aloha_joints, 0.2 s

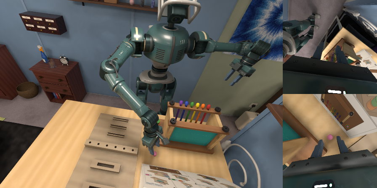R joints 86 30 -106 71 -87 54 -4, 600 -143 67, 22 22 -95, 72 -70 1, 44. L joints 101 83 -78 121 112 -100 -41, 334 324 294, 2 -20 -98, 99 11 -1, 39. Torso joints 507. Base. Camera 869 -304 719, -71 15 -69, 12 99 9
[1.759, 1.456, -1.355, 2.120, 1.956, -1.752, -0.718, 0.36, 1.497, 0.516, -1.845, 1.246, -1.514, 0.935, -0.076, 0.40, 0.507, 0.000, 0.000, 0.000]

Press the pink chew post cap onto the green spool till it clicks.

[1.759, 1.456, -1.355, 2.120, 1.956, -1.752, -0.718, 0.36, 1.440, 0.480, -1.850, 1.184, -1.528, 0.892, -0.094, 0.40, 0.507, 0.000, 0.000, 0.000]
